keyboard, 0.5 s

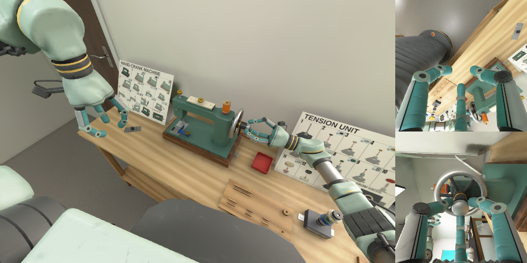R 220 486 459, -88 0 48, -22 88 -42, 33, tips 0 -26 147, 21 12 146, -21 11 147. L -239 302 298, 0 100 -1, -65 1 76, 40, tips 0 28 146, 24 -14 147, -24 -14 146. Base. Head 19 48. Camera 700, 0 74 67, 100 0 0

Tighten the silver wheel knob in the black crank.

R> a1 w1 i45 l25 x17 thumb 0 4 0 index -3 -1 0 middle 5 -2 0
